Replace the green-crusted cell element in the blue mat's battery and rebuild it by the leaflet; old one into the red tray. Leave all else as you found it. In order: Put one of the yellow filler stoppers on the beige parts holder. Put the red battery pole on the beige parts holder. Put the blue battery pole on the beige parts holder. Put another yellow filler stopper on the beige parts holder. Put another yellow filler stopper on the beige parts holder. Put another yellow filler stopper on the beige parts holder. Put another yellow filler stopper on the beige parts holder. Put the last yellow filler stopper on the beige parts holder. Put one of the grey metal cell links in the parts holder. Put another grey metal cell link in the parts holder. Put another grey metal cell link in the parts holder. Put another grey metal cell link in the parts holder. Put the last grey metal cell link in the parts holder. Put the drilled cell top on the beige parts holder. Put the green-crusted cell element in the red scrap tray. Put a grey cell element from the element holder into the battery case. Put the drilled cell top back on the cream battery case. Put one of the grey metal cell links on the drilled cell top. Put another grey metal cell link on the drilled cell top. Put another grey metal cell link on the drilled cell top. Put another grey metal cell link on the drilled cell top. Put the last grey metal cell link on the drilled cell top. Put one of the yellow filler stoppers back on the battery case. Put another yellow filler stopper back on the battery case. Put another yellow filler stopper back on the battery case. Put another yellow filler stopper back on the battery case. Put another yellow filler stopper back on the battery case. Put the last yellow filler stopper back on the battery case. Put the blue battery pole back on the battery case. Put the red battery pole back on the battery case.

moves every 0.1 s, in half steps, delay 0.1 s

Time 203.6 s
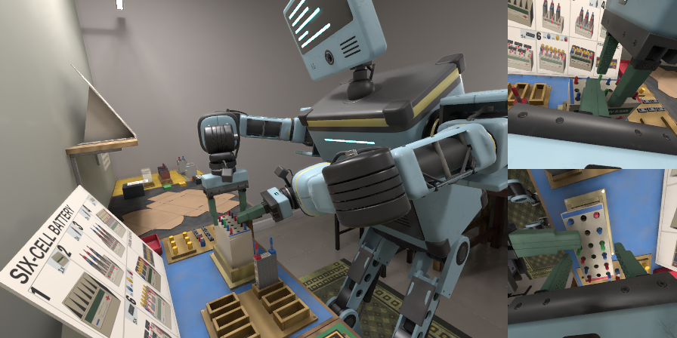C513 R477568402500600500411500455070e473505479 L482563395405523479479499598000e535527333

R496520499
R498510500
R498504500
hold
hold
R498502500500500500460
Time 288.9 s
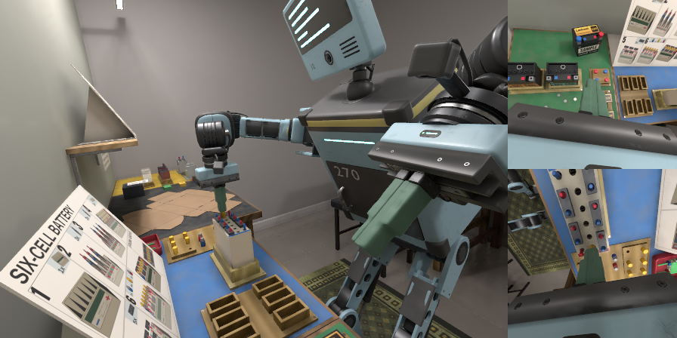C513 R471564414500600500411500454000e473506491 L521532300431571484478500598000e630513288

R500498498500500500523
R496492501
R471486514
R445484529
R423490540
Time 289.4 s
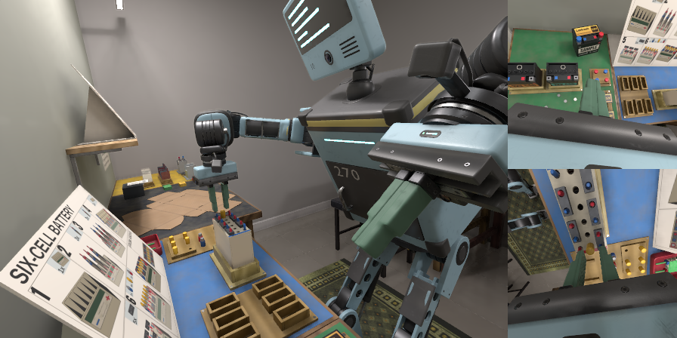C513 R468562415500600501411500454023e473506492 L521532300431571485478500598000e630513288

R411500546
R411510548
R413522547e501510516
R425546540
R438568532
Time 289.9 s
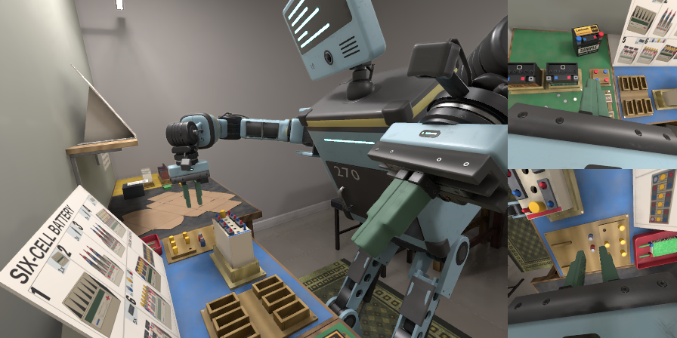C513 R443565427500600500411501454023e474510499 L521532300431571485478500598000e630513288

R456588521
R474596512
R489592506500500502500
R496576501
R500552500
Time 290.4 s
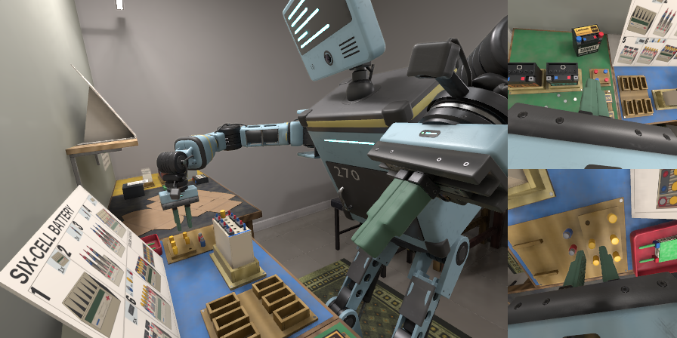C513 R435586432500600500411501454023e473519499 L521532300431571484478500598000e630513288

R500530500
R500512500
hold
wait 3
R502500502
R504500503
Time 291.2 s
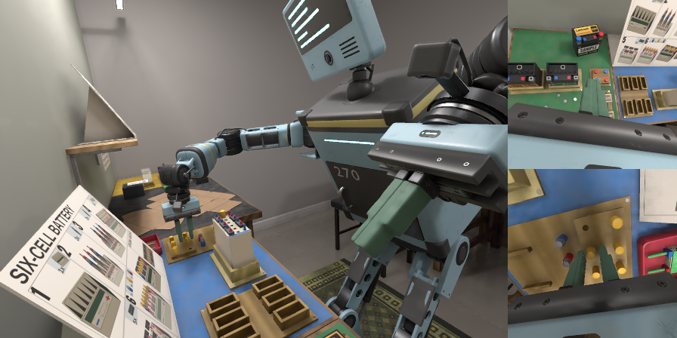C513 R435593432500600500411500454023e473523498 L521532300431571485478500598000e630513288

hold
hold
hold
R500500500500500500477
hold
hold
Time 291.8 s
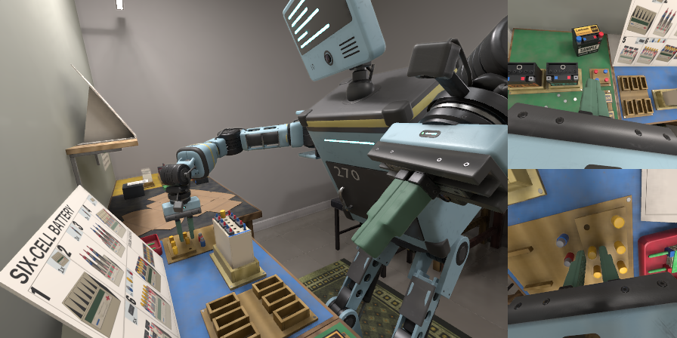C513 R436593432500600500411500454019e473523499 L521532300431571485478500598000e630513288

hold
R500490500
R500474500
R502448500e501468504
R502424500
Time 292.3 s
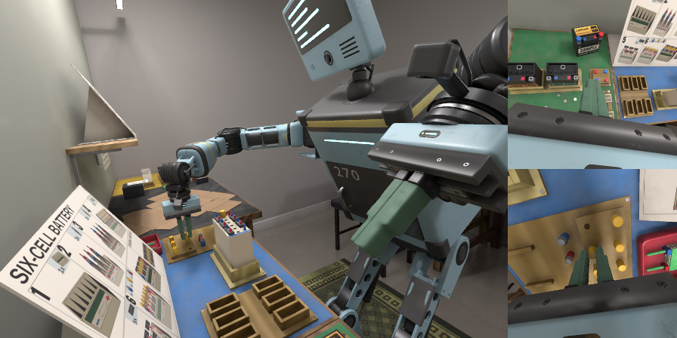C513 R435591432500600500411500454012e473521499 L521532300431571485478500598000e630513288

R505406497
R513402492
R525404484
R540414476
R559432463
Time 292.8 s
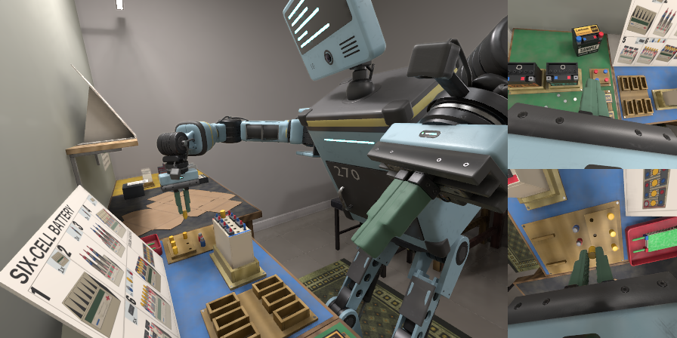C513 R438567430499600500411500454013e474510500 L521532300431571485478500598000e630513288

R572456453
R581478448e498480477
R586492447e501482472
R586502445e497490467
R586508445e496494461
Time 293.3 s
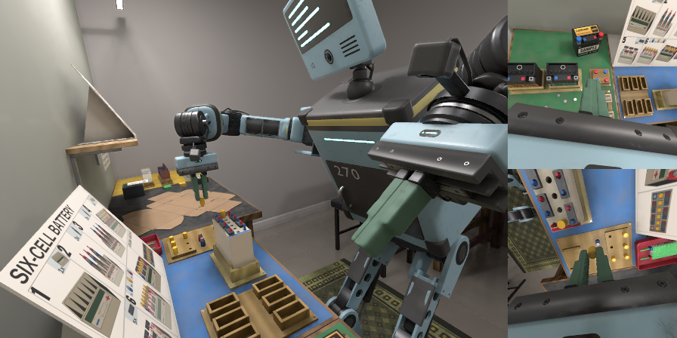C513 R460556417499600500411500454013e474504493 L521532300431571485478500598000e630513288

R570516457e497498467
R541534474
R518538489
R505518495
hold
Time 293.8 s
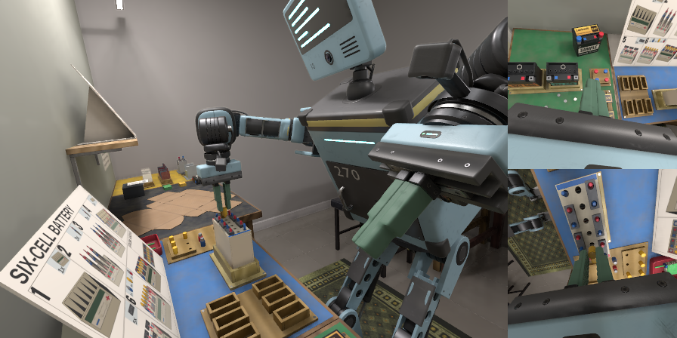C513 R473562409500600500411500454013e473505487 L521532300431571485478500598000e630513288

hold
R500504502
R500510502
R498512500
R498510500
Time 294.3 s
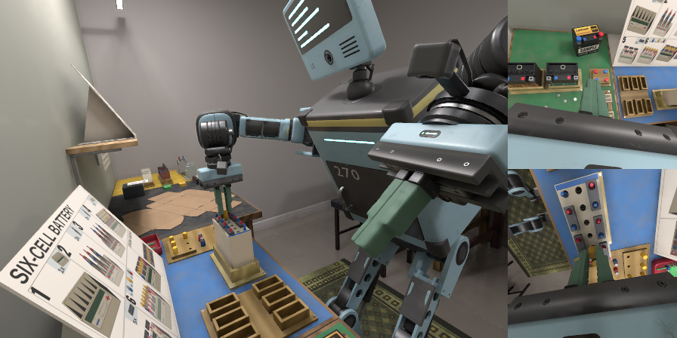C513 R473564409500600500411500454013e473506487 L521532300431571485478500598000e630513288

hold
R500504502
hold
hold
R500500500500500500510
R500500500500500500506
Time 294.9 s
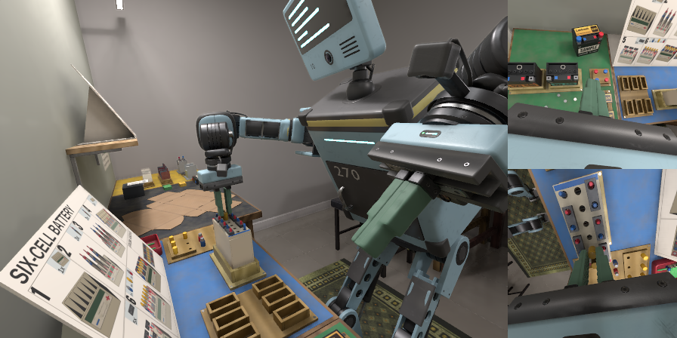C513 R473565409500600500411500454013e473506487 L521532300431571485478500598000e630513288

hold
hold
R500496500
R500488500
R500486500
R500492500
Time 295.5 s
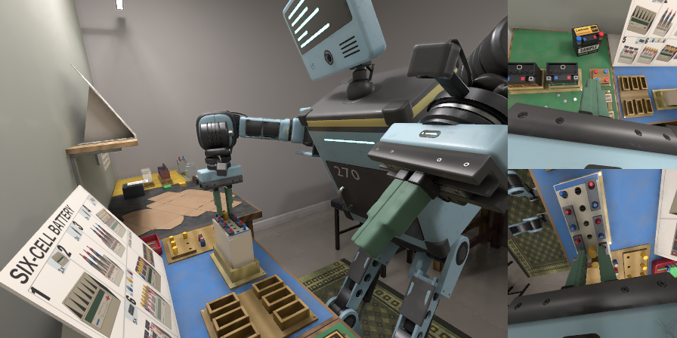C513 R473564409500600500411500454019e473506487 L521532300431571485478500598000e630513288

hold
hold
R500500500500500500481
hold
hold
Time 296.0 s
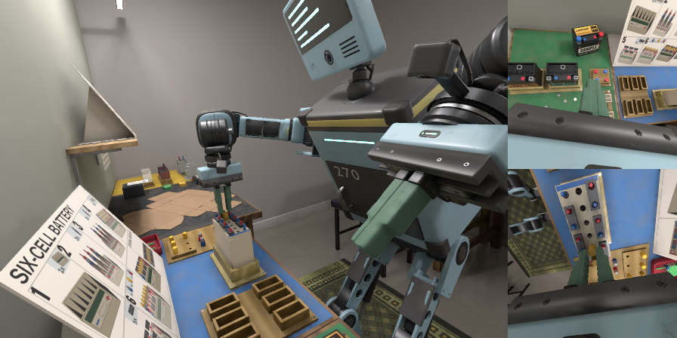C513 R473563409500600500411500454006e473505487 L521532300431571485478500598000e630513288

hold
R500504498
R498512498
R498520498
R500524498
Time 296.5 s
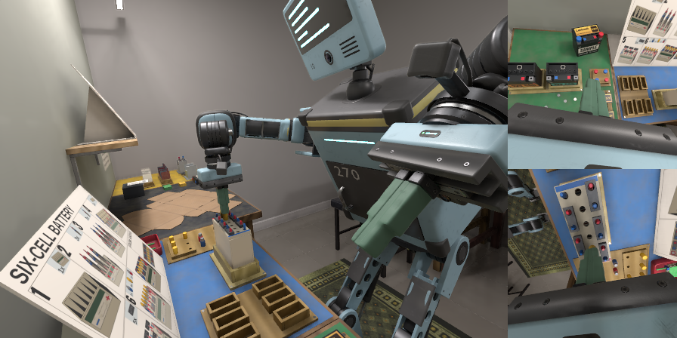C513 R473564409500600500411499454000e473506487 L521532300431571485478500598000e630513288

R500534500
R500542500
R500546500
hold
R500534500
R500514500
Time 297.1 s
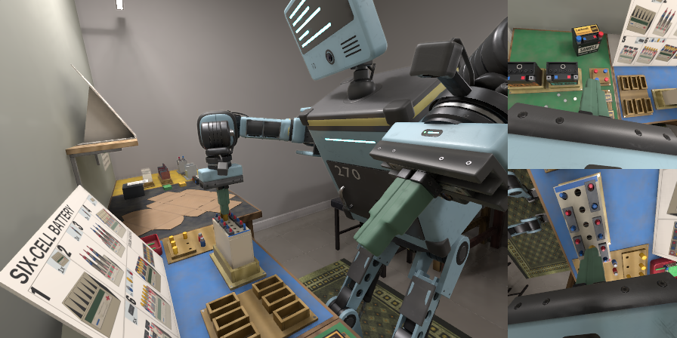C513 R473564409498600499411498454000e473506487 L522532301431571484478500598000e630513288

R500504500
hold
R500504500
hold
hold
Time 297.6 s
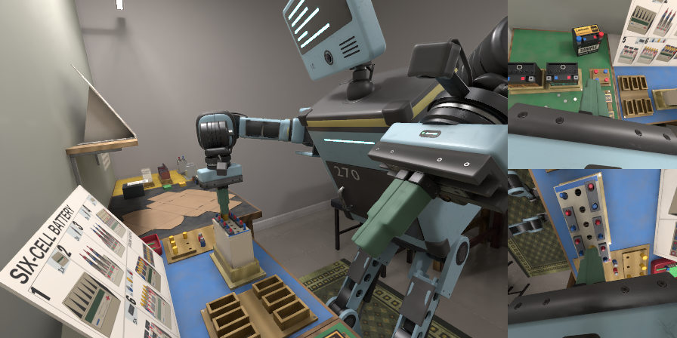C513 R473564409499600500411500454000e473506487 L521532300431571484478500598000e630513288

R500496500500500498523
R494490501
R466486507
R435486516e502492512
R410490520
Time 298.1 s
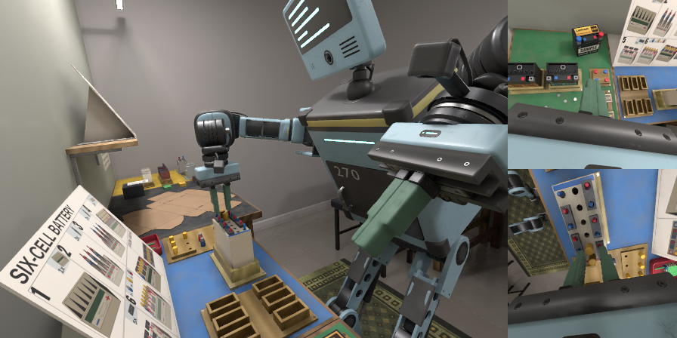C513 R470562409500600500411500454023e473506487 L521532300431571485478500598000e630513288

R397496522
R395506523
R395516523
R405538521
R420564517
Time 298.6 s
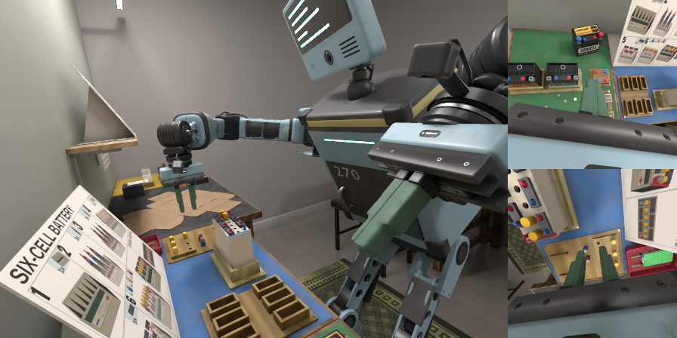C513 R441563415501600500411501454023e472509486 L521532300431571484478500598000e630513288

R443588513500500502500
R465600506
R484598501
R494586501e499534492
R498560500
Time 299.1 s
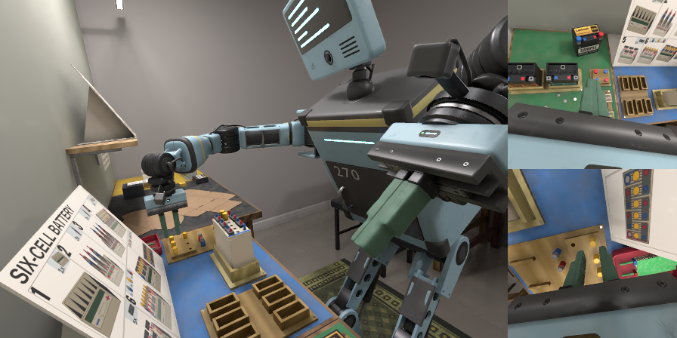C513 R430585418501600500411501454023e471520483 L521532300431571484478500598000e630513288

R500532500
R500514500
hold
hold
hold
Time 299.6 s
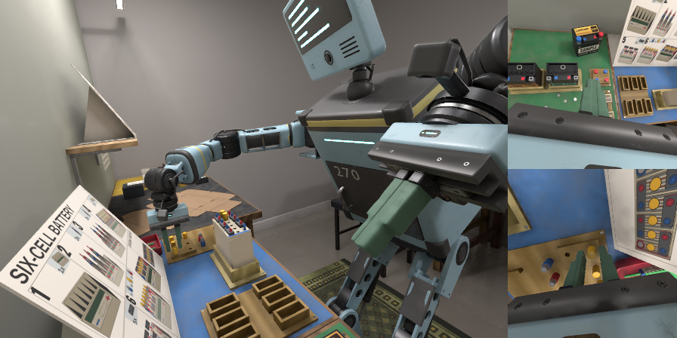C513 R430593418500600500411500454023e471523482 L521532300431571484478500598000e630513288

R500500500500500500477
hold
hold
hold
R500490500
R502470500
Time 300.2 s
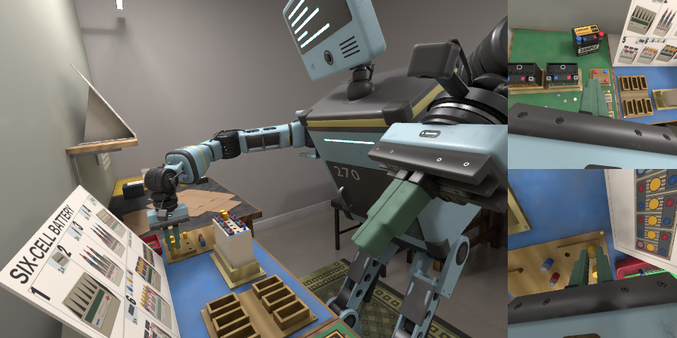C513 R430593418500600500411500454013e471523482 L521532300431571485478500598000e630513288

R502444498
R502418498
R506404499
R515398496
R534404489
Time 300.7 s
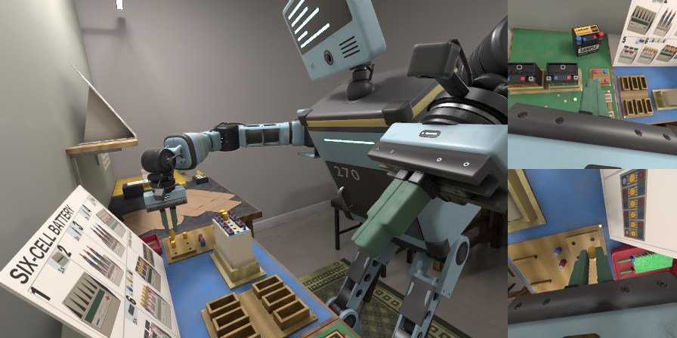C513 R430577418500600500411500454013e471515484 L521532300431571485478500598000e630513288

R556414483
R575436478
R590462472e505472509
R598484469e504480503
R601496468e505486497
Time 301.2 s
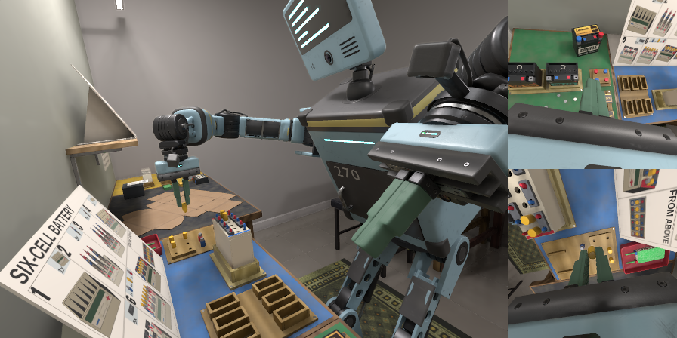C513 R446557413499600500411499454013e473505486 L521532300431571485478500598000e630513288

R601502468
R600506470
R583516473
R551536484
R523538494
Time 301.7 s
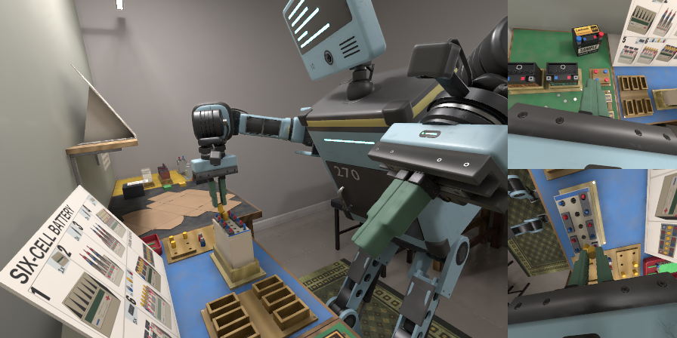C513 R473558405499600500411499454013e473503483 L521532300431571485478500598000e630513288

hold
hold
R500500500
hold
R500504500
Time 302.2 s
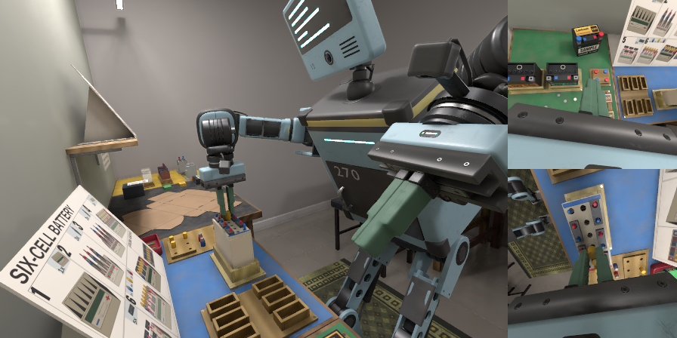C513 R476562404500600500411500454013e473505482 L521532300431571485478500598000e630513288

R498510500
R498514498
R500512498
R500512500
hold
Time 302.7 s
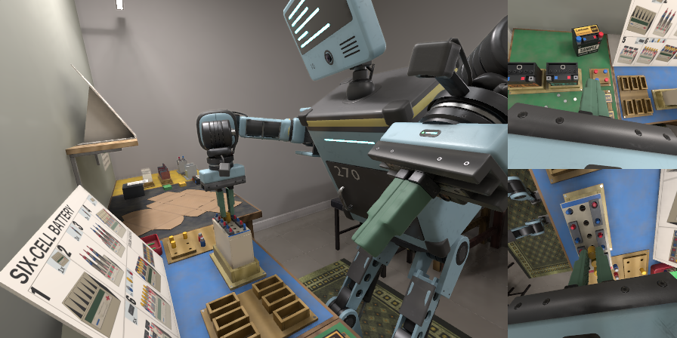C513 R476564404500600500411500454013e473506482 L521532300431571484478500598000e630513288

hold
R500496500
R500482500
R500484498
hold
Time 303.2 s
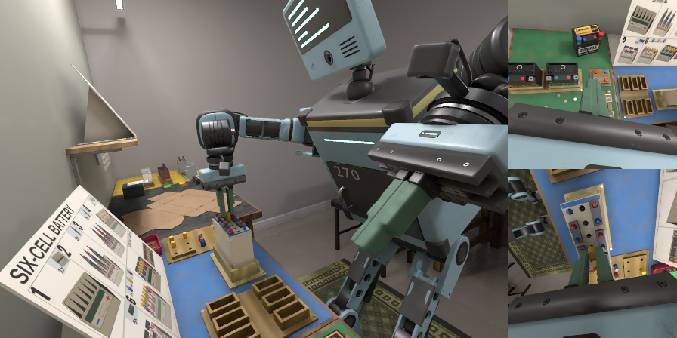C513 R476563404500600500411500454013e473505482 L521532300431571484478500598000e630513288

R500498500
hold
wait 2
R498506502
R496512501
R496514501
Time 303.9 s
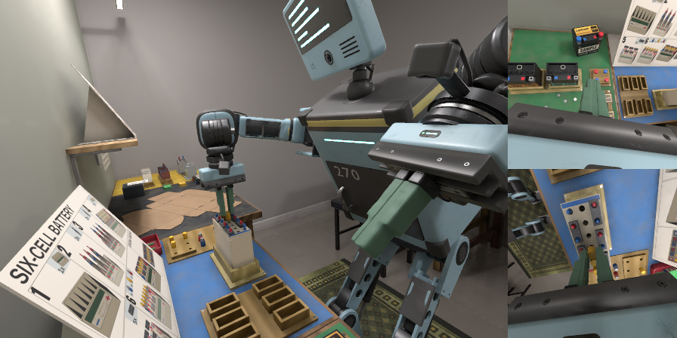C513 R475563404500600500411500454013e473505482 L521532300431571485478500598000e630513288

R498512500
hold
R498508502
hold
hold
R498502502500500500510
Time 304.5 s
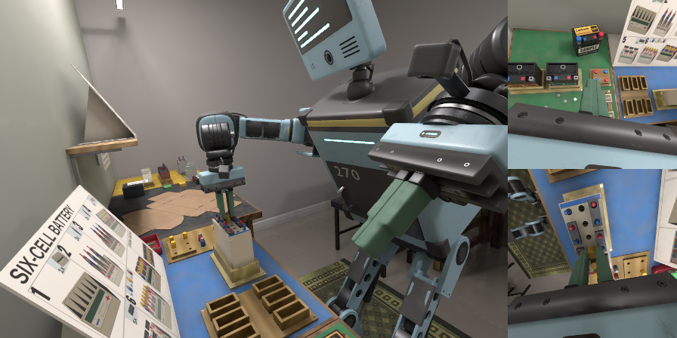C513 R475565404500600500411500454013e472507482 L521532300431571485478500598000e630513288

R498502502500500500506
hold
hold
hold
R500490500
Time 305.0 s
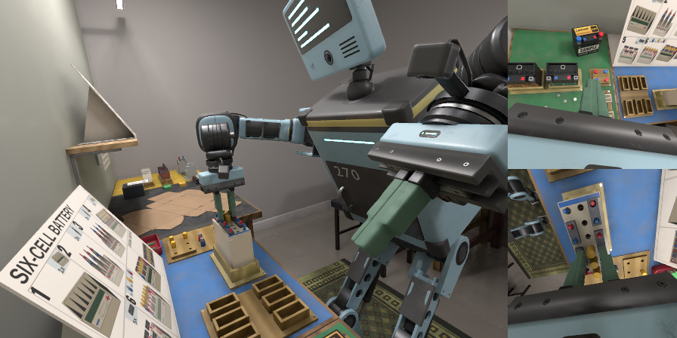C513 R475565404500600500411500454020e472507483 L521532300431571485478500598000e630513288

R500484500
R500488498
hold
R500500500
hold
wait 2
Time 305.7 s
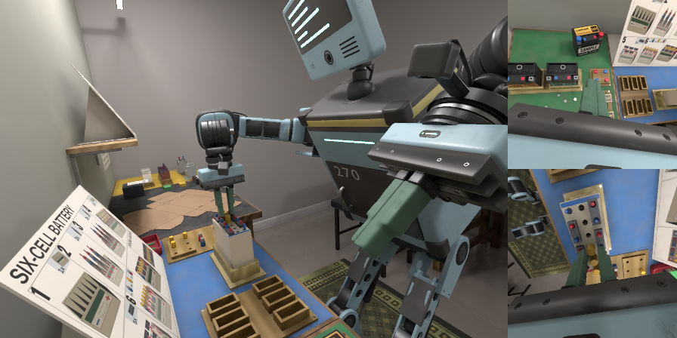C513 R475563404500600500411500454019e473506482 L521532300431571485478500598000e630513288

R500500500500500500481
hold
hold
hold
R502504500
R504510499
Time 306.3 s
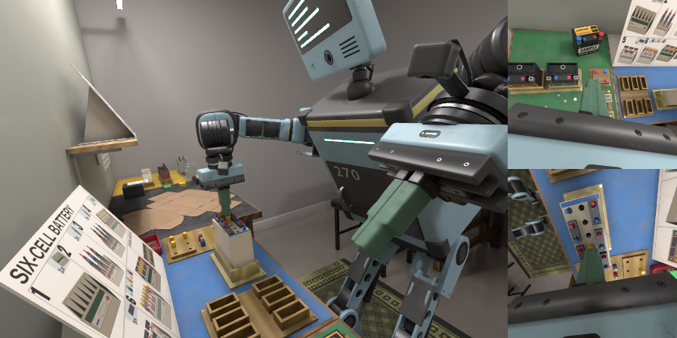C513 R475563404500600500411500454000e473506482 L521532300431571485478500598000e630513288

R505518497e500498498
R503524496e499504494
R502534498 Le502500500
R502542500
R502546498
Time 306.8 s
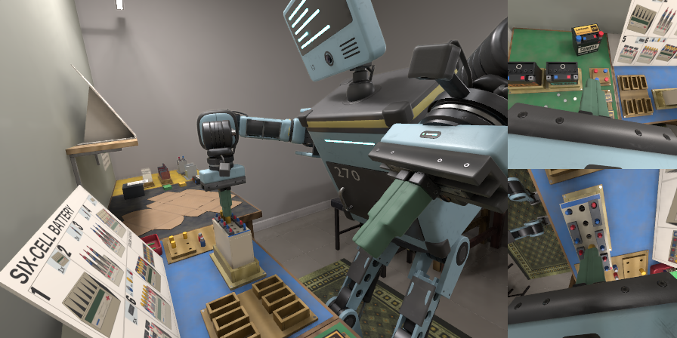C513 R476564404499600499411499454000e473505482 L522532301431571485478500598000e630513288

hold
R502534498
R502516498
R502506498
R502504498
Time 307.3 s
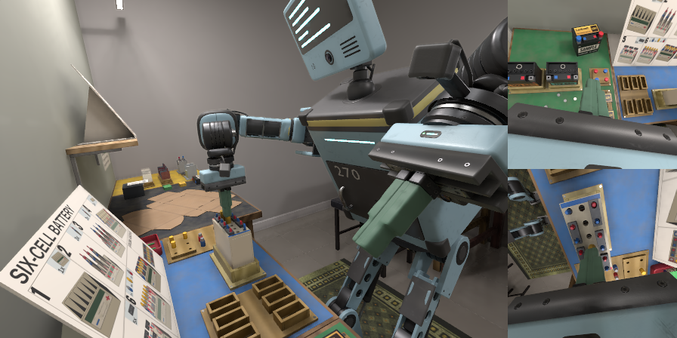C513 R476564404499600500411499454000e473505482 L521532300431571485478500598000e630513288

hold
hold
hold
R502498500500500500523
R497490504
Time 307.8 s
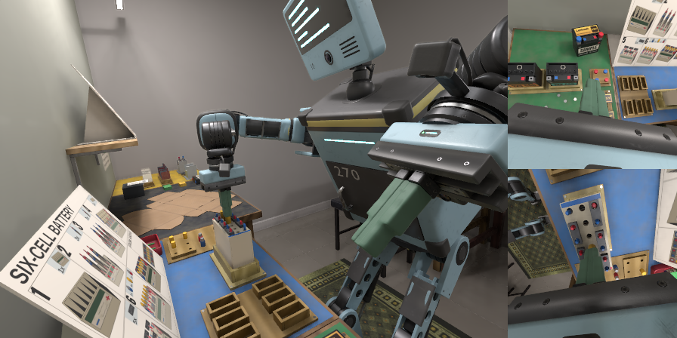C513 R476564404500600500411500454000e473505482 L521532300431571484478500598000e630513288

R474484522
R448484544
R427492561
R418498570
R413502571
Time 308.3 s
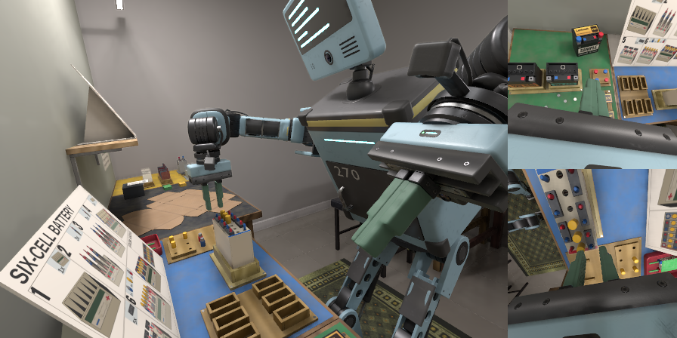C513 R464561414500600500411500454023e473505490 L521532300431571485478500598000e630513288

R413500571
R413504571e506506537
R416512569e507508534
R423534564e502518523
R434560556e501528518
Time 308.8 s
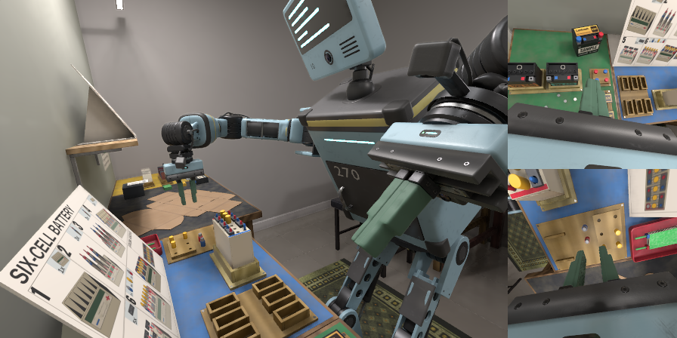C513 R438564435500600500411500454023e475509503 L521532300431571485478500598000e630513288

R451586541e498538510
R470600525e497542504
R484598512
R493586503
R500562500
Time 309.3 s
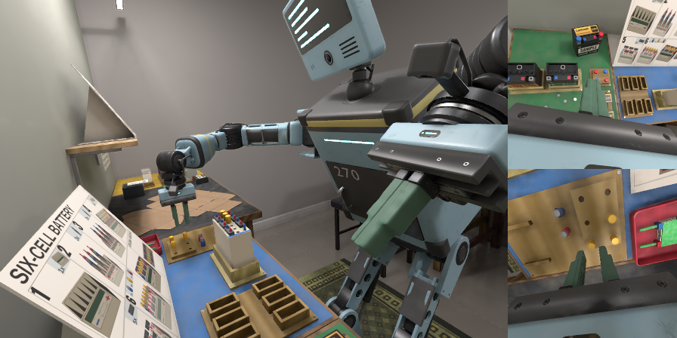C513 R431587441500600500411500454023e474518504 L521532300431571485478500598000e630513288

R500536500
R500512500
R500504500
R500500500
hold
R500500500500500500477
hold
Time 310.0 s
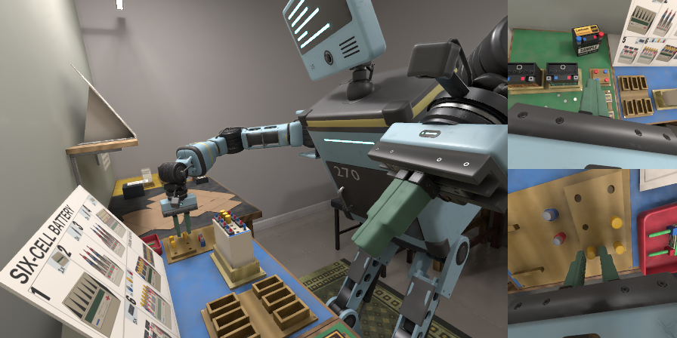C513 R431593441500600500411500454023e474522504 L521532300431571485478500598000e630513288

hold
hold
R500496500
R500480500
R500456500
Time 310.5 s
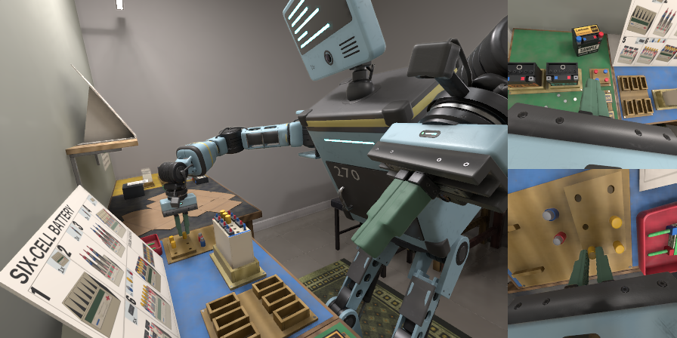C513 R431593441500600500411500454013e474522504 L521532300431571485478500598000e630513288

R502426498
R505404497
R511396492
R521396481e503450494
R540410464
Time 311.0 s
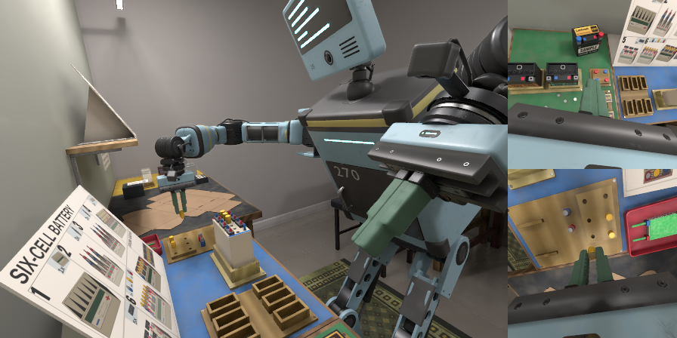C513 R432570440500600500411499454013e475514505 L521532300431571485478500598000e630513288

R557428450
R569456438
R578478430
R583494426
R581498426e495488455
